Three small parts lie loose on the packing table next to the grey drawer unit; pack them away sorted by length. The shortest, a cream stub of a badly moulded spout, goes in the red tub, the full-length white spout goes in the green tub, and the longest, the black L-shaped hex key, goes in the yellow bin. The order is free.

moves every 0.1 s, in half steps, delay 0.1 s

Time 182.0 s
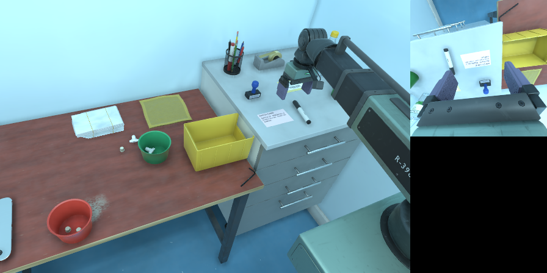C545 R585644450500600500408500460094e589595426

hold
B505500500
B518500500
B531500500
B534500500
B526500500
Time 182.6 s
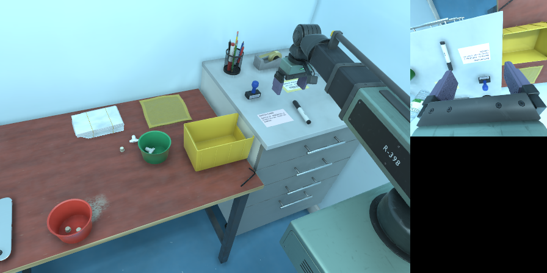C545 R581644459500600500408500460094e586595432

hold
hold
hold
hold
hold
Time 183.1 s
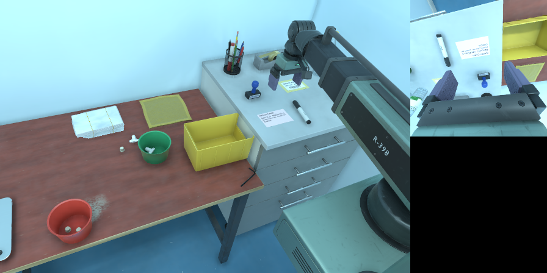C545 R579644463500600500408500460094e584595438

hold
hold
hold
R470500499500510500462
R435500499500522500500
R401500499500534500500
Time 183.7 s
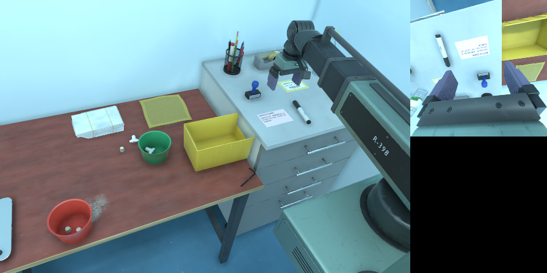C545 R577644463500600500407500463094e582595438

R381500500500542500500
R373500500500544500500
R370500500499544501500
R370500500500546503500
R368500499501546501500
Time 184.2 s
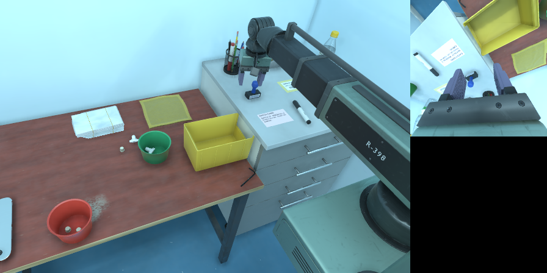C545 R545644462501600500400501500056e555595440

R368500499501544501500
R370500500499544501500
R371500499499544501500
R370500500501544501500
R370500500501546501500
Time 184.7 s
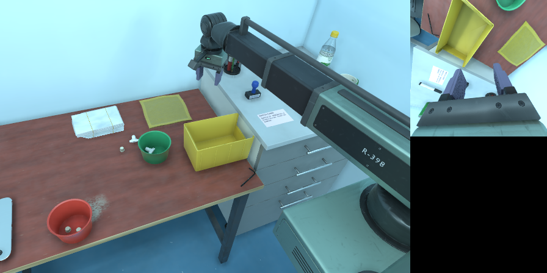C545 R509644462501600500409501542056e523595441

R370500500500546503500
R370500500500544503500
R368500499499544501500
R368500499500546500500
R371500502501544501500
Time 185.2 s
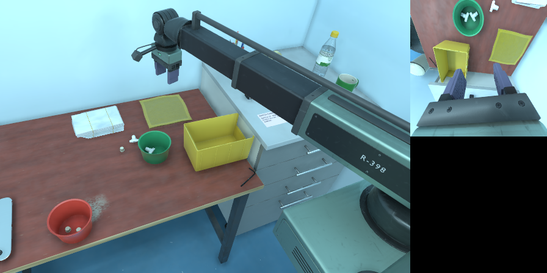C545 R477644461500600500432500574056e490595443

R381500500501540501500
R395500500499536501500
R422500500499528501500
R446500501501518501500
R475500501501510501500
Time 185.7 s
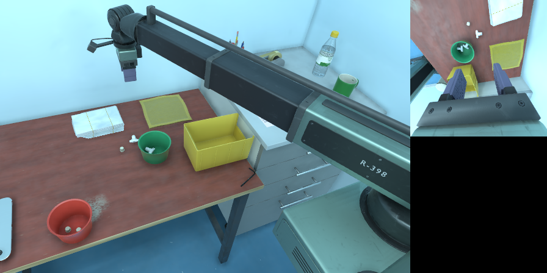C545 R443644461500600500467501594056e462595445

hold
R500500500
hold
hold
R500506500
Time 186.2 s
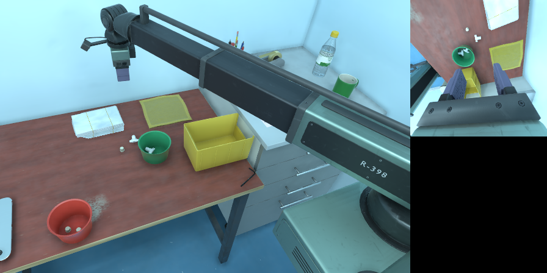C545 R439644461500600500471500596056e459595445

R500514500e500514500
R500524500e500524500
R500534500e500534500
R500544500e500540500
R500552500e500544500
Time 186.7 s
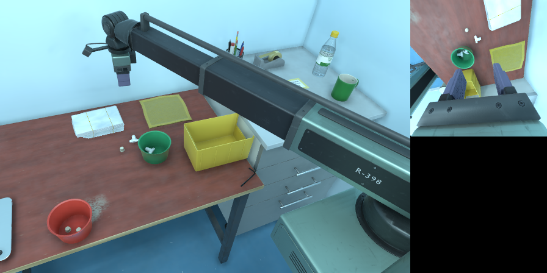C545 R439650461500600500471500596056e459600445

R500556500e500544500
R500556500e500542500
R500556500e500542500
R500556500e500542500
R500556500e500542500
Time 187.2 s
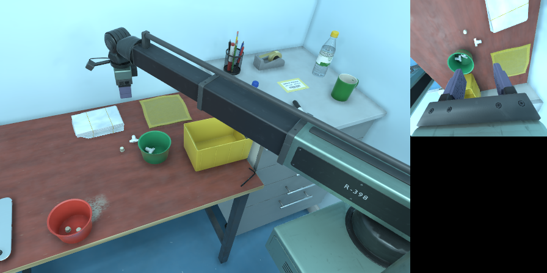C545 R439663461500600500471500596056e459613445

R500558500e500542500
R500558500e500542500
R500556500e500542500
R500556500e500542500
R500556500e500542500
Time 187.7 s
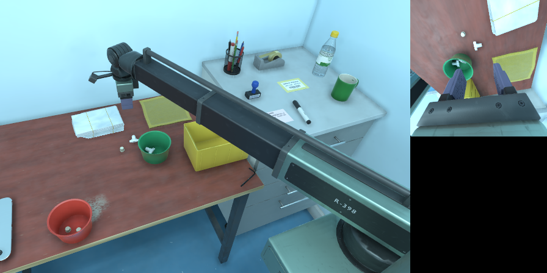C545 R439674461500600500471500596056e459625445

R500556500e500542500
R500558500e500542500
R500556500e500542500
R500558500e500542500
R500556500e500542500
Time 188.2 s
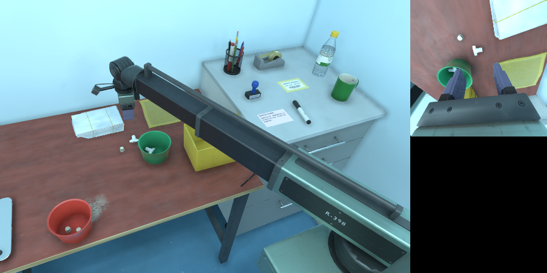C545 R439688461500600500471500596056e459638445

R500556500e500542500
R500552500e500542500
R500544500e500542500
R500532500e500532500
R500516500e500516500
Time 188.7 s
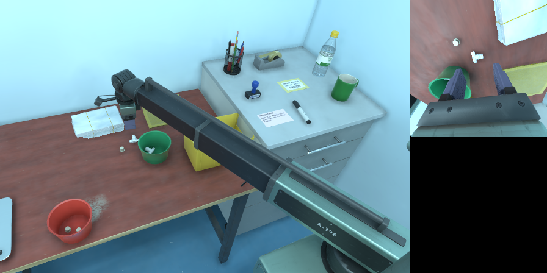C545 R439700461500600500471500596056e459650445

hold
hold
hold
R500506500e500506500
R500522500e500522500
R500538500e500536500
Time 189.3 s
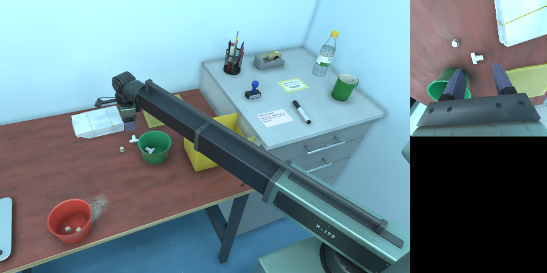C545 R439701461500600500471500596056e459652445

R500550500e500544500
R500556500e500544500
R500556500e499544501
R500556500e499542501
R500554500e499542501
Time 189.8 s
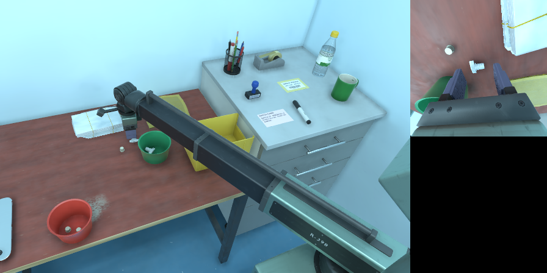C545 R440713461500600500471500596056e459664445

R500546500e499542501
R500530500e499530501
hold
hold
hold
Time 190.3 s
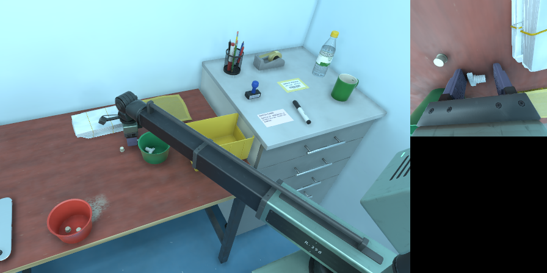C545 R440722461500600500471500596056e459673445

hold
R500500500500500500471
hold
hold
hold
hold
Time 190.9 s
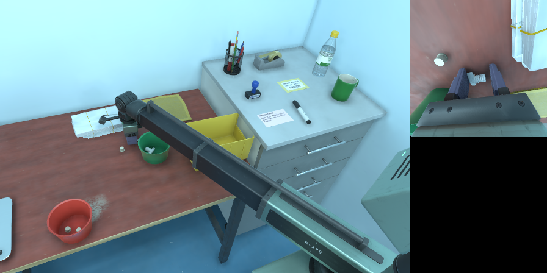C545 R440722461500600500471500596035e459673445

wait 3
R500498500
R500490500e499490501
R500474500e499474501
R500460500e499462501
R500448500e499456501
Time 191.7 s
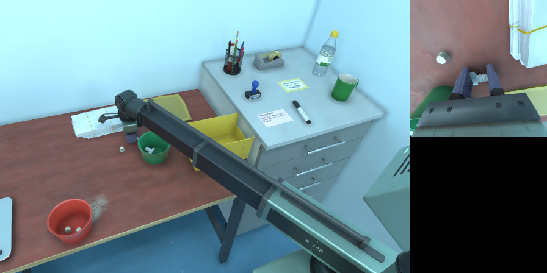C545 R440719461500600500471500596031e459670445

R500444500e499456501
R500444500e500456500
R500444500e500458500
R500444500e499458501
R500448500e499458501
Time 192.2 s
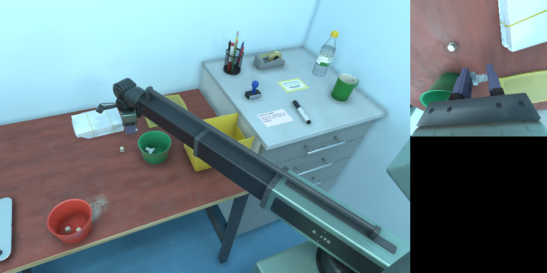C545 R440708461500600500471500596031e459658445

R500458500e499458501
R500476500e499476501
hold
hold
R500502500
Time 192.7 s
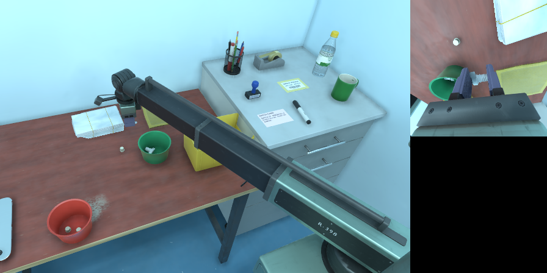C545 R440698461500600500471500596031e459649445

hold
hold
R515500490
R539500476
R564500462
R580500451
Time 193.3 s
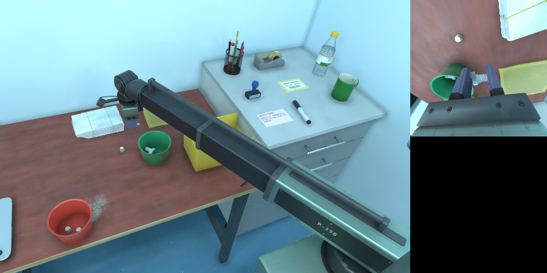C545 R444698459500600500471500596031e463650442

R581500450
R575500456
R559502465
R540500475
R520500488
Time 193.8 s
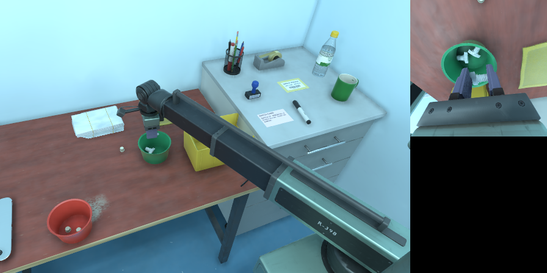C545 R464698447499600500471499596031e483650430

R506500497
hold
hold
hold
R500508500e500508500
R500522500e500522500
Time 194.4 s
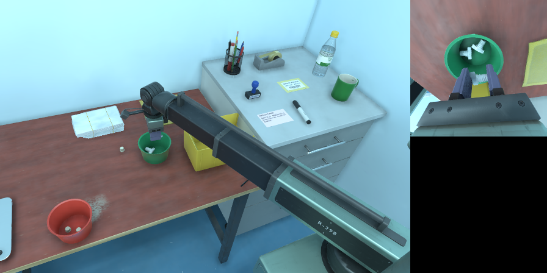C545 R466698445500600500471500596031e485650428

R500540500e500536500
R500552500e500542500
R500558500e500544500
R500556500e500544500
R500556500e500542500
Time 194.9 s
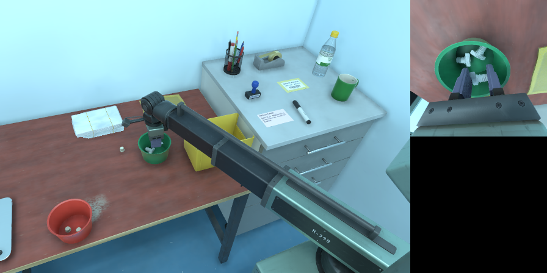C545 R466709445500600500471500596031e485659428

R500548500e500542500
R500534500e500534500
hold
hold
hold
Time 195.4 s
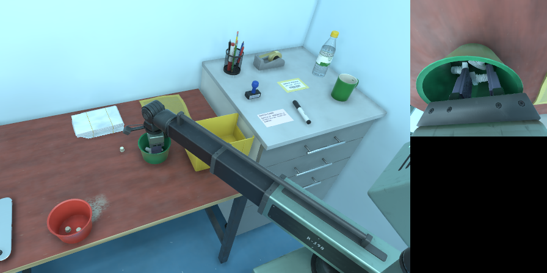C545 R466718445500600500471500596031e485669428

hold
hold
R500500500500500500510
R500500500500500500507
hold
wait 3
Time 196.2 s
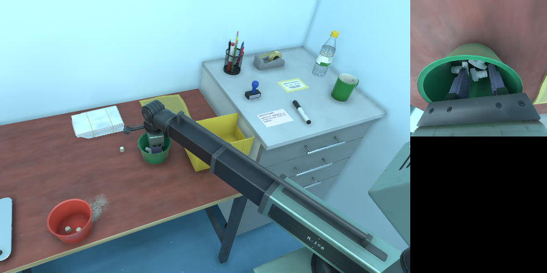C545 R466717445500600500471500596038e485668428

hold
hold
R500496500
R500484500e500484500
R500468500e500468500
R500454500e500460500
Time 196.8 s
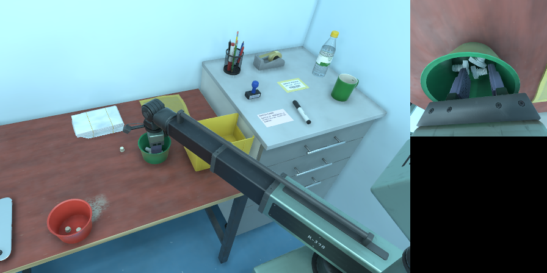C545 R466715445500600500471500596038e485667428

R500446500e500456500
R500444500e500456500
R500444500e500456500
R500450500e500458500
R500466500e500466500
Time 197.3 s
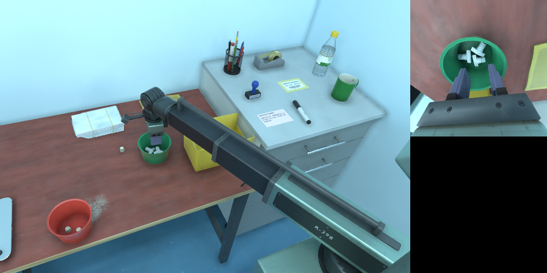C545 R466702445500600500471500596038e485655428

hold
hold
hold
hold
hold
R475500501
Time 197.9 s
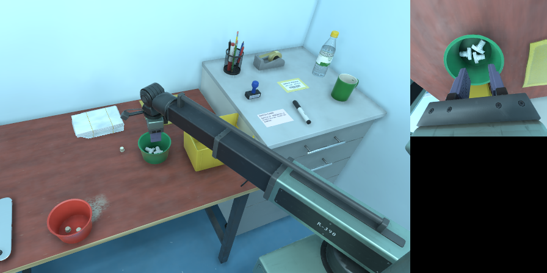C545 R466699445500600500471500596038e485651428

R443500501
R415500502
R400500504
R398500502
R410500502
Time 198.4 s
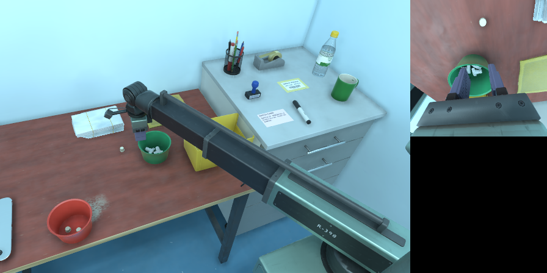C545 R449699445500600500471500596038e469651430

R432500502
R455500501
R477500501
R494500500
hold
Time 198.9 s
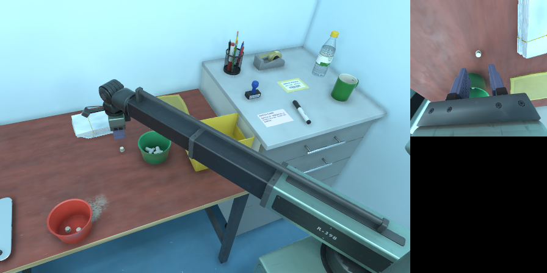C545 R433699446500600500471500596038e453651431

hold
hold
R500508500e500508500
R500524500e500524500
R500540500e500538500
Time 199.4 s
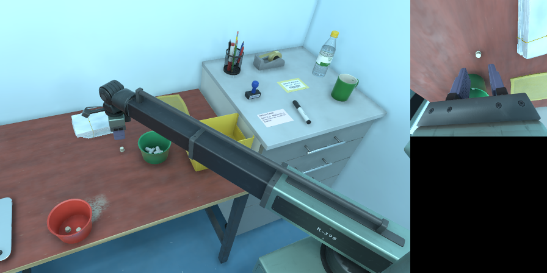C545 R433701446500600500471500596038e453651431

R500552500e500544500
R500556500e499544501
R500556500e499542501
R500554500e499542501
R500556500e499542501
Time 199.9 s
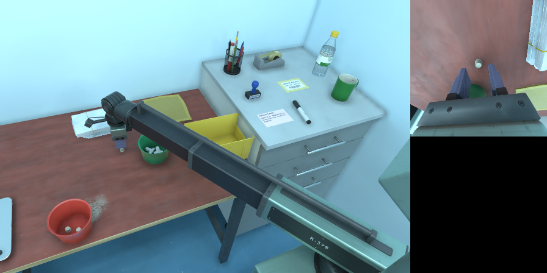C545 R433713446500600500471500596038e453663431

R500548500e499542501
R500536500e499536501
hold
hold
hold
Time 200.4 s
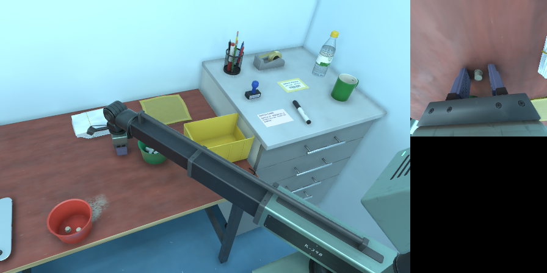C545 R433721446500600500471500596038e453673431

hold
R500500500500500500471
hold
hold
hold
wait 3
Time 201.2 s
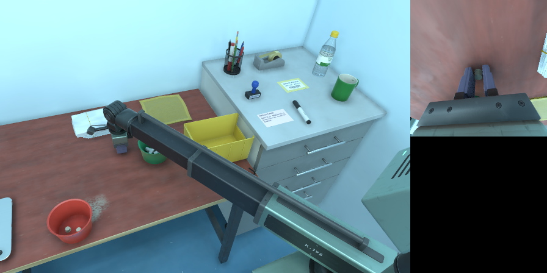C545 R433721446500600500471500596013e453672431

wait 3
R500498500
R500488500e499488501
R500474500e499474501
R500458500e499462501
R500446500e500458500
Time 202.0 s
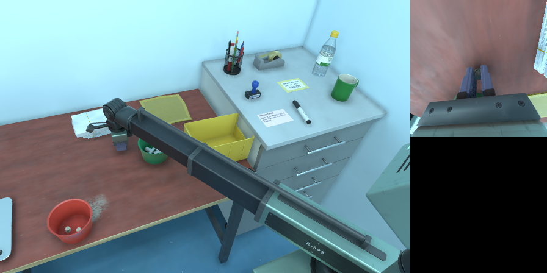C545 R433718446500600500471500596013e453670431

R500442500e500456500
R500444500e500456500
R500444500e500458500
R500444500e500458500
R500450500e500458500
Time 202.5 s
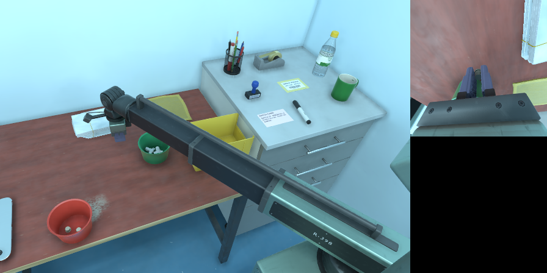C545 R433705446500600500471500596013e453657431

R500462500e500462500
R500480500e500480500
hold
hold
hold
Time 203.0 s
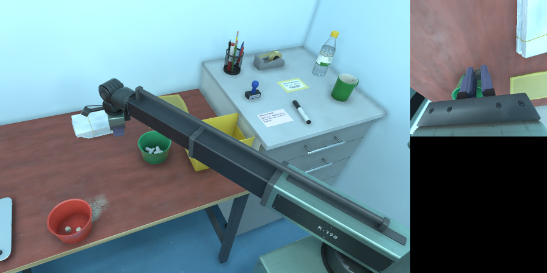C545 R433698446500600500471500596013e453650431

hold
R494500475
R487500444
R481500416
R475500399
R473500389
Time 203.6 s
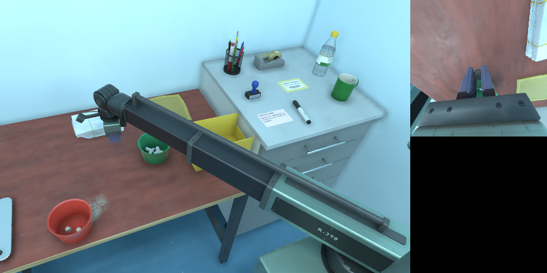C545 R430698435500600500471500596013e451650421

R473500389
R473500389
R473500389
R473500389
R475500390
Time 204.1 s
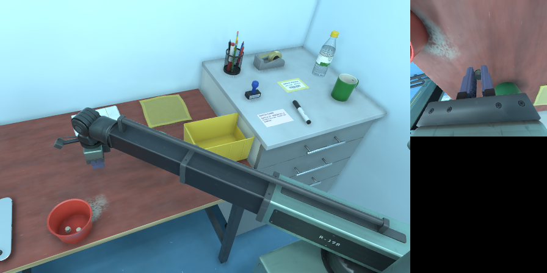C545 R423698404500600501471499596013e446650393

R473500389
R473500392
R476500400
R480500411
R484500432
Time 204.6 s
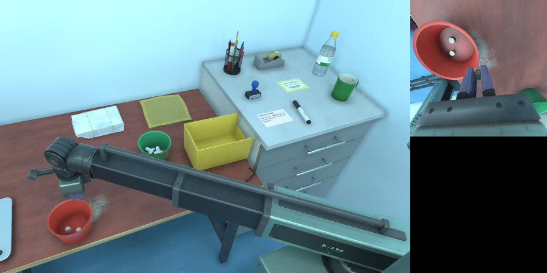C545 R416698374500600501471499596013e440650367

R488500455
R494500478
hold
hold
hold
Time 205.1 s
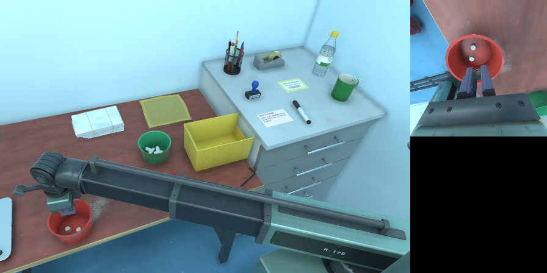C545 R413698363500600500471500596013e438650357

hold
R500510500e500510500
R500526500e500526500
R500542500e500538500
R500552500e499544501
R500556500e499544501
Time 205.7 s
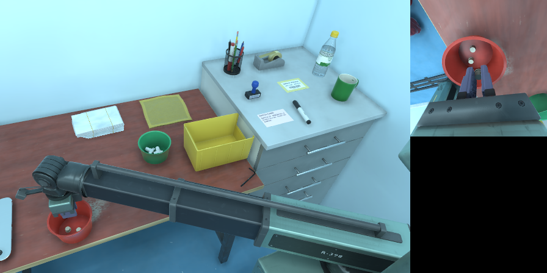C545 R413703363500600500471500596013e438655357

R500556500e499544501
R500552500e499542501
R500538500e499538501
R500520500e499520501
hold
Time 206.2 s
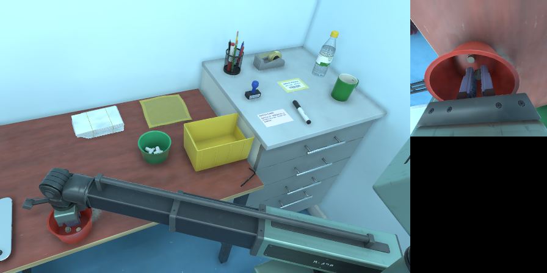C545 R413716363500600500471500596013e438667357

hold
hold
hold
R500500500500500500512
hold
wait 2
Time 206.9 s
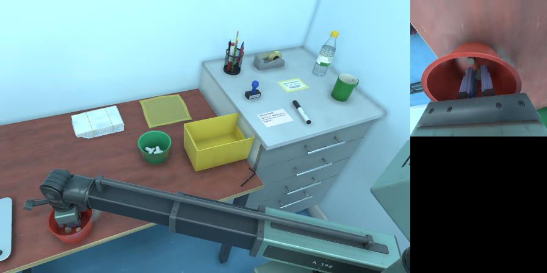C545 R413716363500600500471500596013e438667357

hold
hold
hold
hold
R500498500
R500488500e499488501
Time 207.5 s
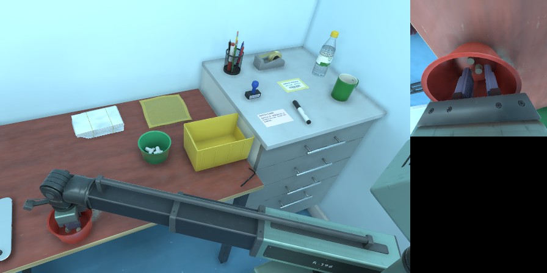C545 R413716363500600500471500596025e438667357

R500472500e499472501
R500458500e499462501
R500448500e499456501
R500444500e500456500
R500446500e500456500
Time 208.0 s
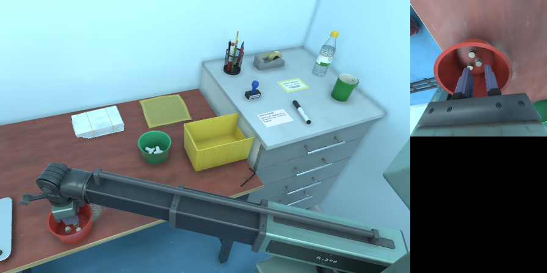C545 R413708363500600500471500596025e438659357

R500454500e500458500
R500470500e500470500
hold
hold
hold
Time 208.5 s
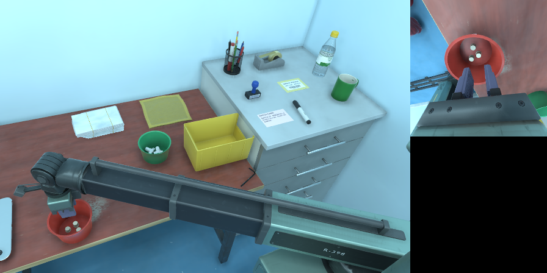C545 R413699363500600500471500596025e438650357

hold
R529500511500496500507
R561500523500494500500
R590498533500492500500
R608500540500488500500
